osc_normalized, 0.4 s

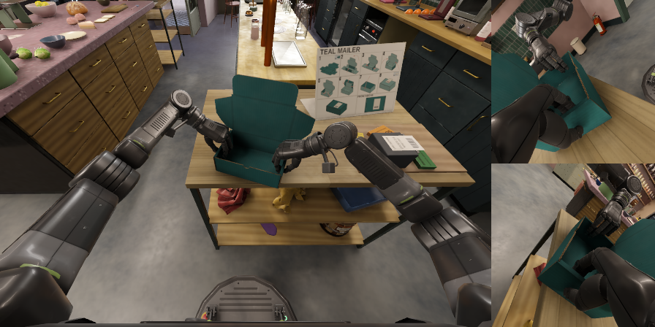R 476 -125 894, 7 11 -99, 26 96 12, 3, tips 16 34 124, 24 52 125, 6 51 124, -10 44 56, -22 42 51. L 552 84 895, -1 -19 -98, 32 93 -18, 8, tips 16 -31 124, 23 -55 125, 6 -53 125, -10 -41 61, -22 -39 59. Base. Head 0 49. Camera 78 0 1400, 64 0 -77, 0 -100 0

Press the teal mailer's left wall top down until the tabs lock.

[-0.003, 0.000, 0.002, 0.000, -0.003, 0.000, 0.99, 0.004, 0.000, -0.007, 0.000, 0.000, 0.000, -0.001, -0.006, -0.011, 0.000, 0.000, 0.000, 0.000, 0.000, 0.000, -0.006, -0.012, -0.045, 0.138, -0.047, -0.010, 1.00, 0.005, -0.046, -0.012, -0.003, 0.011, -0.005, -0.001, 0.011, -0.010, 0.000, -0.004, -0.020, 0.004, 0.000, -0.013, 0.000, 0.000, 0.000, 0.000, 0.000]
